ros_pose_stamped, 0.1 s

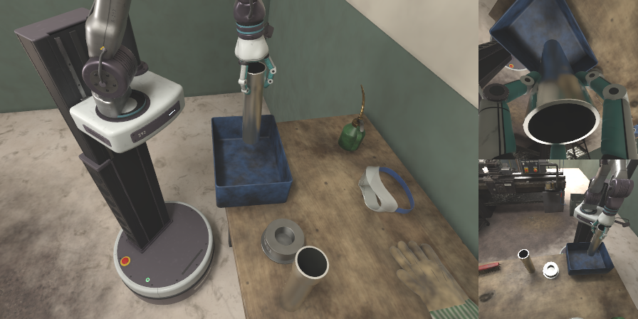R 358 192 331, 10 6 -99, 89 -45 6, 45, tips 0 -30 122, 25 14 122, -24 14 122. Camera 658 -338 724, -35 56 -75, 83 56 3
pose: {position: {x: 0.3583, y: 0.1918, z: 0.3313}, orientation: {x: 0.849, y: 0.524, z: 0.059, w: 0.000}}
gripper: {position: 0.0447}
thumb: {thumb_x: 0.0000, thumb_y: -0.0304, thumb_z: 0.1220}
index: {index_x: 0.0249, index_y: 0.0144, index_z: 0.1225}
middle: {middle_x: -0.0242, middle_y: 0.0140, middle_z: 0.1222}

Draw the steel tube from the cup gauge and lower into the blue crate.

pose: {position: {x: 0.3550, y: 0.1954, z: 0.3219}, orientation: {x: 0.849, y: 0.526, z: 0.058, w: -0.002}}
gripper: {position: 0.0297}
thumb: {thumb_x: 0.0000, thumb_y: -0.0026, thumb_z: 0.1096}
index: {index_x: -0.0090, index_y: -0.0050, index_z: 0.0997}
middle: {middle_x: 0.0099, middle_y: -0.0055, middle_z: 0.0995}
